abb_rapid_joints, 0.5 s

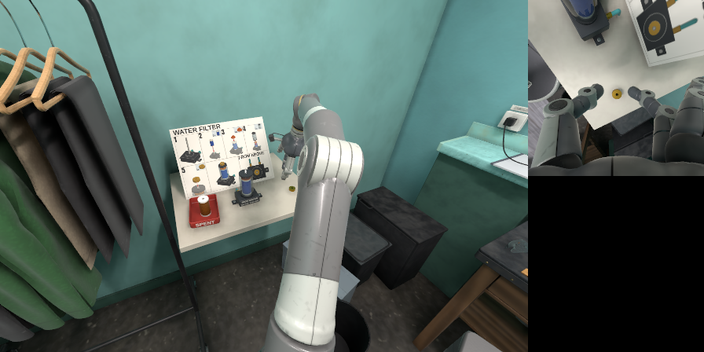R joints 62 35 21 63 -26 92 -28, 538 -471 120, 23 8 -97, 70 -71 11, 42, tips 0 -34 176, 30 122 159, 0 31 178, -30 122 160. Torso joints 562. Base. Head -41 33. Camera 8 98 601, 63 -54 -55, -65 -76 0
MoveAbsJ [61.8,34.9,20.6,63.4,-26.1,91.9,-28.1], vmax, fine, tool0;
g_MoveTo 41.8;
Set_thumb [0.0,-33.7,176.2];
Set_index [30.3,122.4,159.1];
Set_middle [0.0,31.5,178.1];
Set_ring [-30.3,121.5,159.8];
Set_torso [561.8];
Set_base [0.0,0.0,0.0];
Set_head [-40.6,33.5];

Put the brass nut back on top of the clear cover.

MoveAbsJ [59.2,42.6,20.3,56.4,-39.9,98.1,-43.6], vmax, fine, tool0;
g_MoveTo 41.4;
Set_thumb [0.0,-33.6,176.3];
Set_index [30.3,125.6,155.9];
Set_middle [0.0,31.2,178.2];
Set_ring [-30.3,125.3,156.2];
Set_head [-40.5,33.5];
